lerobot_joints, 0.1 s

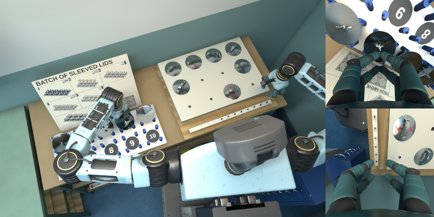R joints 60 74 -56 121 85 -98 30, 401 -301 1007, 0 0 -100, 97 26 0, 25, tips 19 -21 131, 19 21 131, -19 20 131, -19 -21 131. L joints 51 89 -66 118 82 -77 -15, 372 384 914, 0 0 -100, -71 71 0, 0, tips 19 8 130, 19 -8 131, -19 -5 130, -19 5 130. Torso joints 733. Base. Camera -45 227 2057, 36 -3 -93, -10 -100 0
{"right_j1.pos": 60.1, "right_j2.pos": 73.8, "right_j3.pos": -56.0, "right_j4.pos": 121.2, "right_j5.pos": 85.5, "right_j6.pos": -98.3, "right_j7.pos": 29.8, "right_grip.pos": 22, "right_thumb_x.pos": 18.8, "right_thumb_y.pos": -20.5, "right_thumb_z.pos": 131.4, "right_index_x.pos": 18.6, "right_index_y.pos": 20.8, "right_index_z.pos": 131.2, "right_middle_x.pos": -18.6, "right_middle_y.pos": 19.9, "right_middle_z.pos": 130.6, "right_ring_x.pos": -18.6, "right_ring_y.pos": -20.6, "right_ring_z.pos": 130.9, "left_j1.pos": 50.7, "left_j2.pos": 88.8, "left_j3.pos": -66.4, "left_j4.pos": 118.5, "left_j5.pos": 81.7, "left_j6.pos": -76.6, "left_j7.pos": -14.6, "left_grip.pos": 0, "left_thumb_x.pos": 18.8, "left_thumb_y.pos": 8.4, "left_thumb_z.pos": 130.0, "left_index_x.pos": 18.6, "left_index_y.pos": -7.6, "left_index_z.pos": 130.6, "left_middle_x.pos": -18.6, "left_middle_y.pos": -5.4, "left_middle_z.pos": 129.9, "left_ring_x.pos": -18.6, "left_ring_y.pos": 5.3, "left_ring_z.pos": 129.9, "t1.pos": 732.5, "forward.pos": 0.0, "left.pos": 0.0, "turn_left.pos": 0.0}

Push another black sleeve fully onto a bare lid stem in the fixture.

{"right_j1.pos": 60.1, "right_j2.pos": 73.8, "right_j3.pos": -56.0, "right_j4.pos": 121.2, "right_j5.pos": 85.5, "right_j6.pos": -98.3, "right_j7.pos": 29.8, "right_grip.pos": 23, "right_thumb_x.pos": 18.8, "right_thumb_y.pos": -20.5, "right_thumb_z.pos": 131.4, "right_index_x.pos": 18.6, "right_index_y.pos": 21.1, "right_index_z.pos": 131.2, "right_middle_x.pos": -18.6, "right_middle_y.pos": 20.0, "right_middle_z.pos": 130.7, "right_ring_x.pos": -18.6, "right_ring_y.pos": -20.7, "right_ring_z.pos": 131.7, "left_j1.pos": 50.1, "left_j2.pos": 88.3, "left_j3.pos": -66.9, "left_j4.pos": 118.1, "left_j5.pos": 80.9, "left_j6.pos": -75.7, "left_j7.pos": -14.3, "left_grip.pos": 0, "left_thumb_x.pos": 18.8, "left_thumb_y.pos": -2.8, "left_thumb_z.pos": 124.9, "left_index_x.pos": 18.6, "left_index_y.pos": 11.4, "left_index_z.pos": 120.6, "left_middle_x.pos": -18.6, "left_middle_y.pos": 11.2, "left_middle_z.pos": 121.3, "left_ring_x.pos": -18.6, "left_ring_y.pos": -11.3, "left_ring_z.pos": 121.3, "t1.pos": 732.5, "forward.pos": 0.1, "left.pos": -0.1, "turn_left.pos": 0.0}
